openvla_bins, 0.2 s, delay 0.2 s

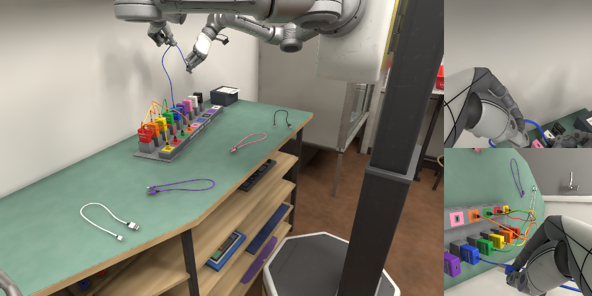R -143 -348 1233, -68 56 48, 0 66 -75, 0, tips 17 42 134, 18 59 135, 7 47 76, -11 44 69. L -201 -411 1147, 43 50 76, 74 29 -61, 0, tips 19 -47 122, 20 -57 123, 7 -48 68, -11 -47 60. Base. Camera 1373, -4 -88 -48

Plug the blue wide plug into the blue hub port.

137 144 132 123 135 134 0 128 128 128 128 128 128 128 128 127 128 129 126 139 141 135 128 128 128 0 128 128 128 128 128 128 128 128 128 128 128 128 128 128 128
